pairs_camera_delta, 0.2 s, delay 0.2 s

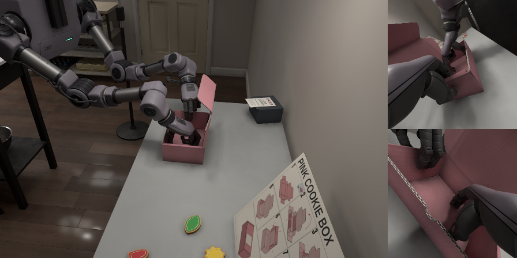R -41 60 1145, -1 83 55, 98 -11 19, 69, tips 15 2 124, 24 86 125, 5 86 125, -11 40 65, -27 38 59. L -26 -50 1249, 4 96 29, -15 -28 95, 10, tips 15 -38 121, 22 -60 124, 5 -65 125, -12 -43 56, -28 -40 51. Base. Camera 1506, 2 -83 -56

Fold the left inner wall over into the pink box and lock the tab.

R: position x=-6 y=+10 z=+9 rotation rx=+0.3 ry=+0.0 rz=-0.2 grip=-2 thumb thumb_x=+0 thumb_y=+3 thumb_z=+0 index index_x=+0 index_y=+2 index_z=+0 middle middle_x=+0 middle_y=+2 middle_z=+0 ring ring_x=+0 ring_y=+0 ring_z=+0 little little_x=+0 little_y=+0 little_z=+0 | L: position x=-10 y=+19 z=+17 rotation rx=+0.3 ry=-0.5 rz=+0.6 grip=-10 thumb thumb_x=+4 thumb_y=-23 thumb_z=-11 index index_x=-1 index_y=+13 index_z=-5 middle middle_x=+0 middle_y=+16 middle_z=-7 ring ring_x=+0 ring_y=+0 ring_z=-1 little little_x=+0 little_y=+0 little_z=+0 | base forward=+0 left=+0 turn_left=+0.0
